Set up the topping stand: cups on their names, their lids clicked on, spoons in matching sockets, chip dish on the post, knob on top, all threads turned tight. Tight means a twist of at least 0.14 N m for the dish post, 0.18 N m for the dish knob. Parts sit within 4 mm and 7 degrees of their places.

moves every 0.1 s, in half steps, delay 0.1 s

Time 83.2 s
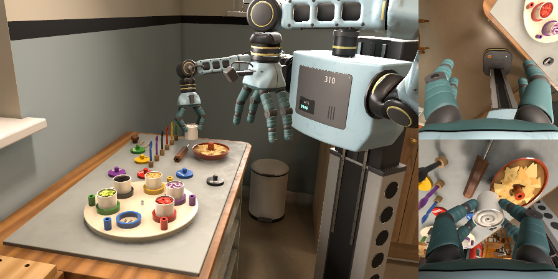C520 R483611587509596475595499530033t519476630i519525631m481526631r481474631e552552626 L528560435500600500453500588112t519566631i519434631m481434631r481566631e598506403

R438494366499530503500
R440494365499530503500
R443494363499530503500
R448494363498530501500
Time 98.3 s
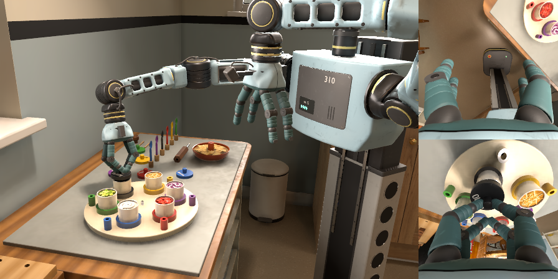C520 R440613496516595474585500553009t519487630i519511630m481505630r481495630e491553558 L528560435500600500453500588112t519566631i519434631m481434631r481566631e598506403

R504516505
R503518503
R503518501
hold
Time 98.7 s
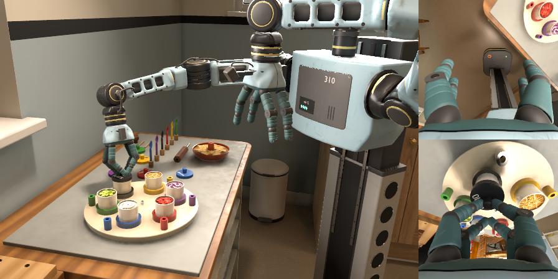C520 R440616497517595474585500553009t519487630i519511630m481505630r481495630e491555559 L528560435500600500453500588112t519566631i519434631m481434631r481566631e598506403

hold
hold
hold
R503510501
R503518501
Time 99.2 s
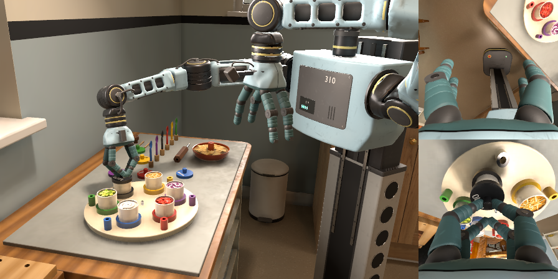C520 R440617497516595474585500553009t519486630i519511630m481505630r481495630e491555559 L529560435500600500453500588112t519566631i519434631m481434631r481566631e598506403

R503524501
R503528501
R503530501
hold
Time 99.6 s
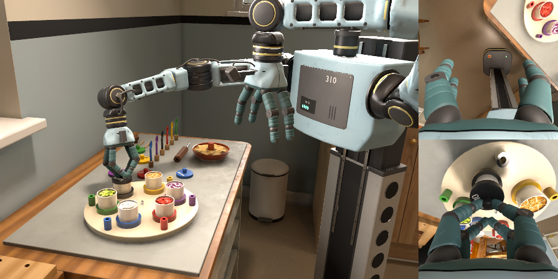C520 R441617497516595474585500553009t519486630i519511630m481505630r481495630e491555558 L529560435500600500453500588112t519566631i519434631m481434631r481566631e598506403

R501530502
R501528502
R501522502
R501512502
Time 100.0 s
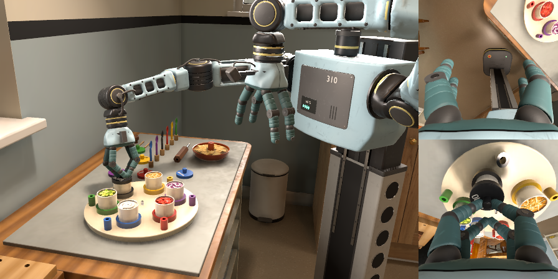C520 R441617497515596475585500553009t519486629i519511629m481505630r481495630e491555558 L529560435500600500453500588112t519566631i519434631m481434631r481566631e598506403

R501506502
R501500502
hold
hold
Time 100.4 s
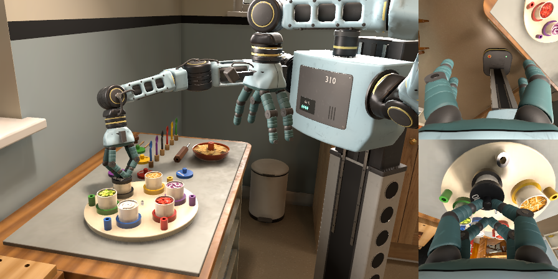C520 R441617497516595475585500553009t519486629i519511630m481505630r481495630e491555558 L529561435500600500453500588112t519566631i519434631m481434631r481566631e598506403

R503500501
hold
hold
R503500501500498500500t500510496i500484493m500486492r500514492
R503500501498496501500t499500500i500500499m500499500r500499500
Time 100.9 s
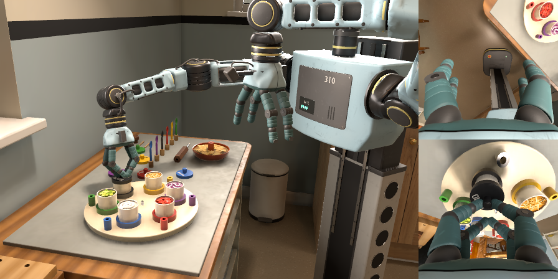C520 R441617497517595474585500553009t519486629i519511630m481505630r481495630e491555559 L529560435500600500453500588112t519566631i519434631m481434631r481566631e598506403

Rt500498500i500502500m500502500r500498500
Rt500496500i500504500m500504500r500496500
Rt500490500i500510500m500515500r500486500
R503498501t500487501i500513501m500515500r500485500
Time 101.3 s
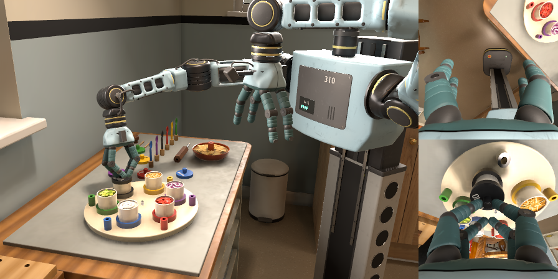C520 R441617497517595474584500554014t519483630i519513630m481508630r481492630e491555559 L529560435500600500453500588112t519566631i519434631m481434631r481566631e598506403

R503488501t500486502i500514502m500513501r500487501
R503474501t500489501i500512501m500508500r500492500
R503454501t500498501i500504501
R503442501t500506500i500499500m500502500r500498500
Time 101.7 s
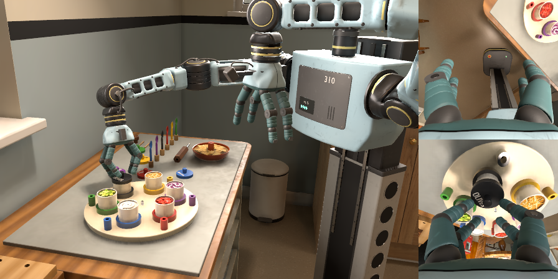C520 R440615497517595474584500554043t519468631i519527631m481522631r481478631e491555559 L528560435500600500453500588112t519566631i519434631m481434631r481566631e598506403

R504444500t500508500i500496500
R504454500i500497500
R504472500
hold
